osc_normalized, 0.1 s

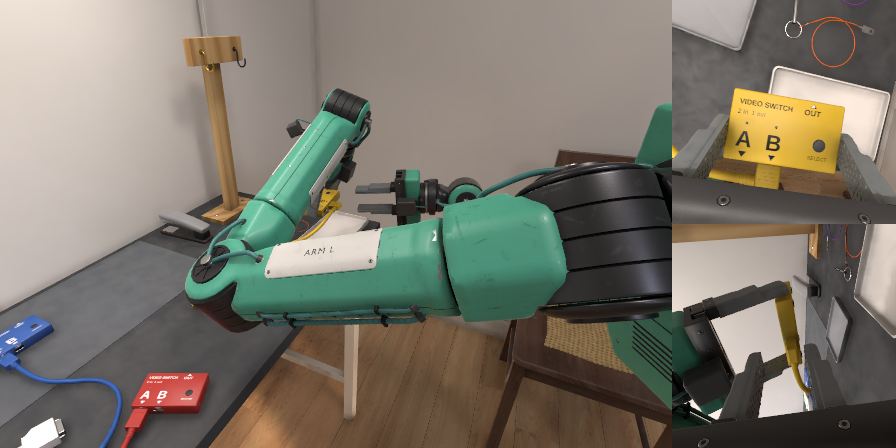R 552 347 143, 36 93 -12, 6 -15 -99, 35. L 581 428 134, 27 19 -94, 83 -54 13, 90. Camera -164 500 476, 87 -12 -47, -13 -99 0

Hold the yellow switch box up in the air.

[0.010, 0.026, -0.002, 0.000, 0.000, 0.000, 0.37, 0.000, 0.000, 0.000, 0.000, 0.000, 0.000, -0.45]
